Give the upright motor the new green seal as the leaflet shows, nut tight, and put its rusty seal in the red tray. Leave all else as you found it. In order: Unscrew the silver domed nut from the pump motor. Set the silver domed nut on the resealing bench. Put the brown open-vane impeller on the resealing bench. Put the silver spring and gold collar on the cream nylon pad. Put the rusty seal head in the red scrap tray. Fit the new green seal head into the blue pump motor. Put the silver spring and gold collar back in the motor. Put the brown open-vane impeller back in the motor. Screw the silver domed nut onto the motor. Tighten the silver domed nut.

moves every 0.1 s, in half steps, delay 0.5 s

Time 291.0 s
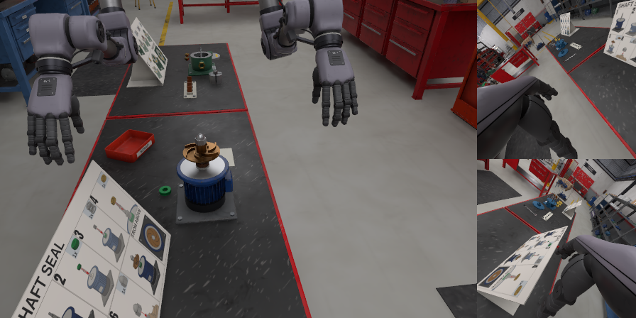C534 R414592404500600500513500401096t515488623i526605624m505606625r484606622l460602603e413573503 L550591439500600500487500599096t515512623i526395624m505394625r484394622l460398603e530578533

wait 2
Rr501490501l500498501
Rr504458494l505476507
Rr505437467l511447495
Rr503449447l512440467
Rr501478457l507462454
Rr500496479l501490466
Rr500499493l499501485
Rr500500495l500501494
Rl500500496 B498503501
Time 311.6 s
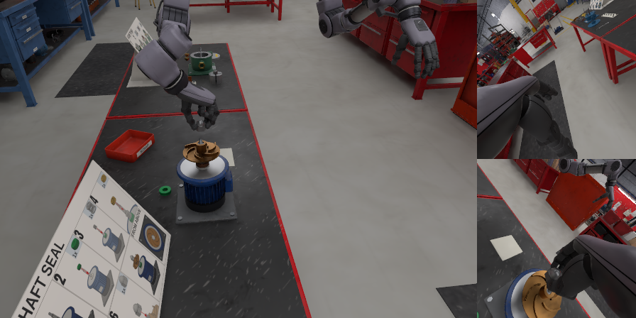C534 R473613463499600500588501547019t515530624i522565625m505564625r488543556l472540551e450562525 L627591510500600500467500595096t515512623i526395624m505394625r484394622l460398603e589578599

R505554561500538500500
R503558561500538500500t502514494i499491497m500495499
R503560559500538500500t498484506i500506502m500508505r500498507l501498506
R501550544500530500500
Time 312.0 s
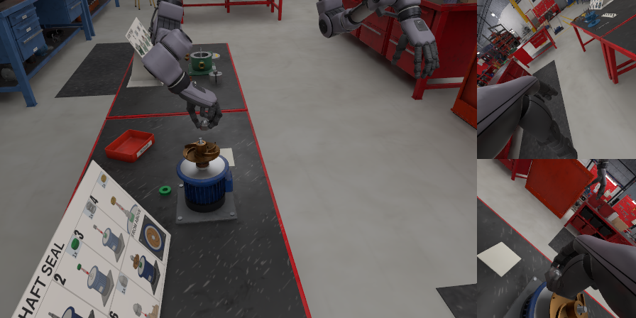C534 R474621478500600500598500521019t515530624i522565625m505564625r488543556l472540551e439574546 L627591510500600500467500595096t515512623i526395624m505394625r484394622l460398603e589578599

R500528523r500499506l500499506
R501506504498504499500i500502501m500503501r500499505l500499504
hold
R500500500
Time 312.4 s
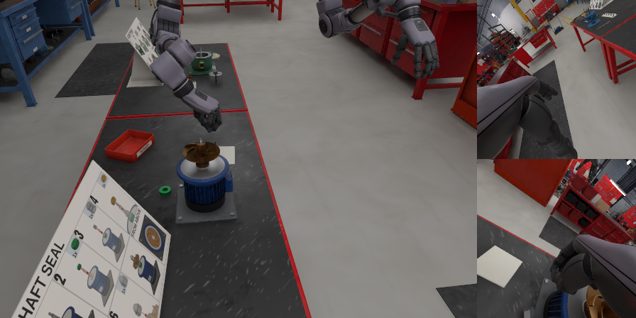C534 R475633491500600500600500494000t516548619i521556623m505553621r488543556l472540551e434579565 L627591510500600500467500595096t515512623i526395624m505394625r484394622l460398603e589578598

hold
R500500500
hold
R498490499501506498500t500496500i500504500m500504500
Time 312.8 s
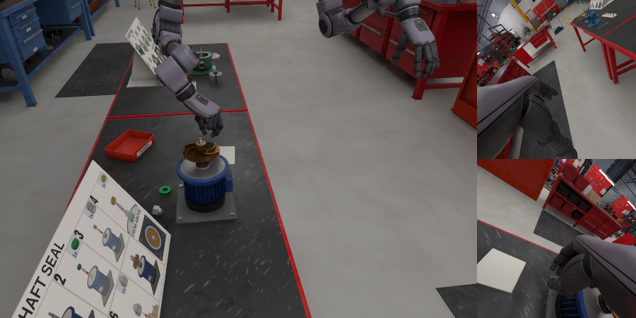C534 R475637495500600500599500483013t515533624i522562625m505561625r489541564l473538558e434580574 L627591510500600500467500595096t515512623i526395624m505394625r484394622l460398603e588578599

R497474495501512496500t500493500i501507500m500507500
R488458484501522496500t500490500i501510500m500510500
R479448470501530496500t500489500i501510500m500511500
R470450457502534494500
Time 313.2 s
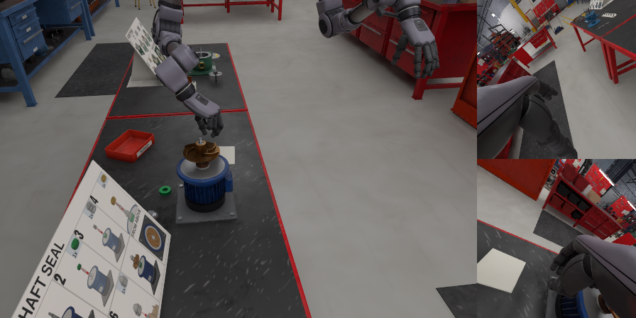C534 R475638495500600500599500483014t515532624i522562626m505561625r489540566l473538559e434580574 L627591510500600500467500595096t515512623i526395624m505394625r484394622l460398603e588578598

R462456447502536494500m500504500
R457464441502538494500
R456472437501538496500
R455478435502538494500
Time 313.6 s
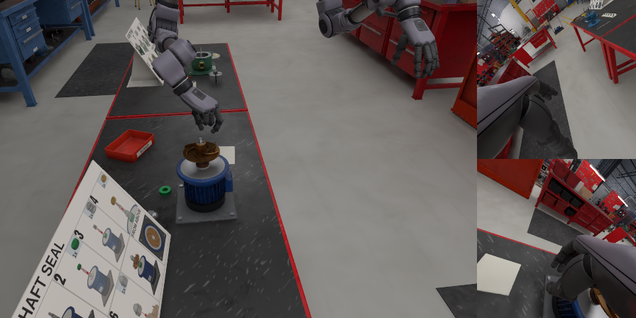C534 R474631493502600500596498472030t515524624i523570626m505570625r489540566l473538559e430579575 L627591510500600500467500595096t515512623i526395624m505394625r484394622l460398603e588578599

R455482435502538494500
R453488436501538496500
R455492435503538497500
R455496435503538495500
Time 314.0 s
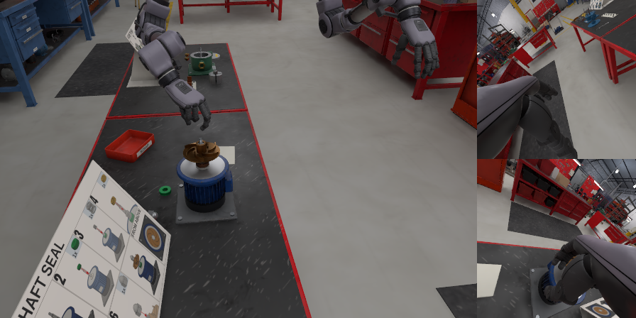C534 R466623482507600500585495448042t514518624i523575626m505576625r489540566l473538559e420575570 L627591510500600500467500595096t515512623i526395624m505394625r484394622l460398603e588578599

R454500432503538495500
R453504434503538497500
R454508432503538497500
R456514433505538495500
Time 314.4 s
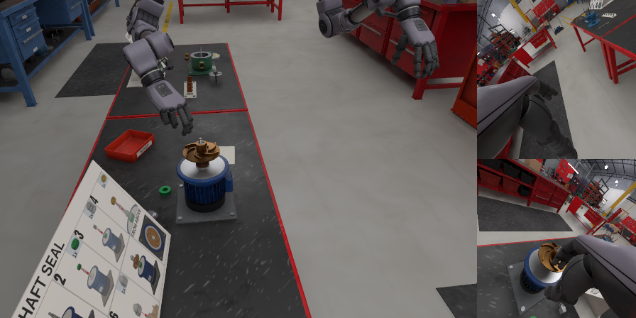C534 R457619468510599500568493427042t514518624i523575626m505576625r489540566l473538559e416571564 L627591510500600500467500595096t515512623i526395624m505394625r484394622l460398603e588578599

R456520437505538495500
R460530440505536497500
R463538445505536497500
R468544455505534497500
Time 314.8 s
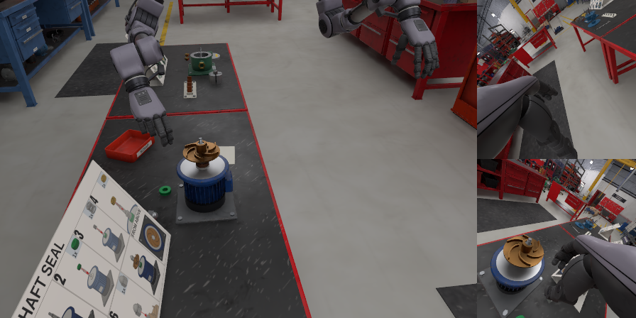C534 R447619454514599500545494411042t514518624i523575626m505576625r489540566l473538559e417570556 L627591510500600500467500595096t515512623i526395624m505394625r484394622l460398603e588578598

R479546470505528497500
R489542485502520499500
R498530493502514501500
R500518500
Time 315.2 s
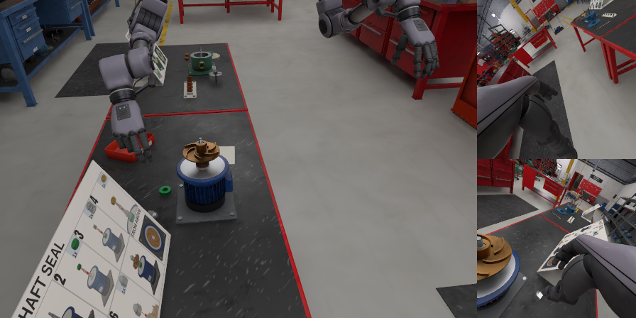C534 R438624441518598500519496402042t514518624i523575626m505576625r489540566l473538559e423569547 L627591510500600500467500595096t515512623i526395624m505394625r484394622l460398603e588578598

R502508501
R502504501500500500500
hold
hold
